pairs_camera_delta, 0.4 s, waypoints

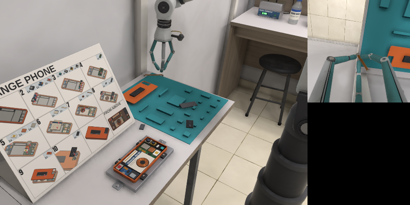R 36 -159 1277, -4 82 57, -84 28 -47, 14, tips 0 -14 199, 12 7 200, -12 7 200. Base. Camera 626, 3 -83 -56

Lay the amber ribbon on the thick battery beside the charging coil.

position x=+5 y=-2 z=+0 rotation rx=-1.3 ry=+24.2 rz=+15.6 grip=+1 thumb thumb_x=+0 thumb_y=+0 thumb_z=+0 index index_x=+0 index_y=+0 index_z=+0 middle middle_x=+0 middle_y=+0 middle_z=+0 | base forward=+0 left=+0 turn_left=+0.0
